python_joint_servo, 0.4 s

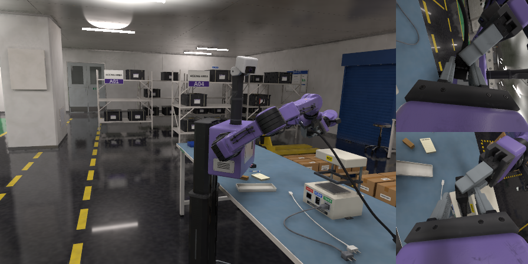R joints 127 31 84 101 120 67 -82, 415 77 403, 1 67 -74, 74 49 46, 56. L joints 108 57 85 98 144 96 -44, 415 99 395, -46 -84 -29, -53 0 85, 33. Torso joints 728. Base. Camera 436 -1428 643, -38 91 -18, 92 39 2
right.servo_j([2.217, 0.535, 1.474, 1.769, 2.090, 1.166, -1.439])
right.gripper.move(0.056)
left.servo_j([1.892, 0.990, 1.482, 1.716, 2.509, 1.669, -0.771])
left.gripper.move(0.033)
torso.move(0.728)
base.move(0.000, 0.000, 0.000)

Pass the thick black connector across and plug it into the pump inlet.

right.servo_j([2.210, 0.526, 1.471, 1.771, 2.085, 1.148, -1.428])
left.servo_j([1.889, 0.994, 1.484, 1.719, 2.515, 1.666, -0.776])
left.gripper.move(0.000)
base.move(0.000, 0.000, -0.001)
